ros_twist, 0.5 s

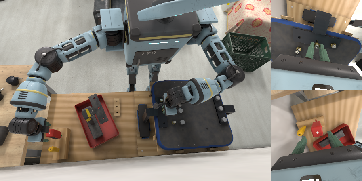R 446 -661 980, 0 0 -100, -100 10 0, 72. L 424 -3 1023, 0 0 -100, -100 10 0, 19. Base. Camera 623 -268 1836, -38 13 -91, 16 98 7

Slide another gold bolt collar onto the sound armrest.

right_twist: {linear: {x: 0.000, y: 0.000, z: 0.000}, angular: {x: 0.00, y: 0.00, z: 0.00}}
right_gripper: {position: 0.072}
left_twist: {linear: {x: 0.000, y: 0.000, z: -0.057}, angular: {x: 0.00, y: 0.00, z: 0.00}}
left_gripper: {position: 0.000}
cmd_vel: {linear: {x: 0.000, y: 0.000}, angular: {z: 0.000}}
